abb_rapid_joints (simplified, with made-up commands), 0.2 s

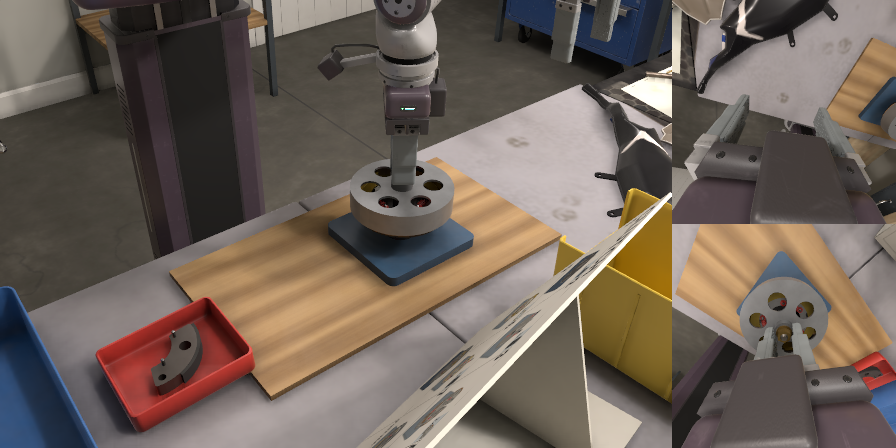R joints -33 48 31 71 0 29 -23, 437 56 121, 0 1 -100, 83 -56 0, 25. L joints 32 34 25 93 0 26 -21, 403 400 193, 1 1 -100, 18 -98 -1, 94. Torso joints 789. Base. Camera 1022 -412 596, -68 42 -60, 54 84 -2
T_ROB_R: MoveAbsJ [-32.9,48.2,31.3,70.6,0.2,29.4,-23.2], v10, fine, tool0;
T_ROB_R: g_MoveTo 25.0;
T_ROB_L: MoveAbsJ [31.5,34.4,25.3,93.5,-0.2,26.0,-21.2], v10, fine, tool0;
T_ROB_L: g_MoveTo 94.0;
Set_torso [788.7];
Set_base [0.0,0.0,0.0];

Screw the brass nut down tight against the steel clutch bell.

T_ROB_R: MoveAbsJ [-33.1,47.9,31.5,70.9,-0.1,29.0,-50.3], v10, fine, tool0;
Set_base [0.0,0.1,0.0];
